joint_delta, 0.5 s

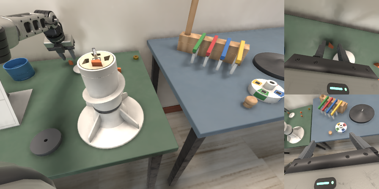R joints 50 63 1 116 -85 96 2, 421 -291 319, 59 49 -65, 64 -77 0, 110. L joints 90 54 -110 32 -77 60 11, 552 625 42, 28 19 -94, 55 -83 0, 37. Torso joints 233. Base. Head 23 45. Camera 115 32 409, 65 28 -71, 40 -92 0

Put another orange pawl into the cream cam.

L477491506484509485493500 B500500500
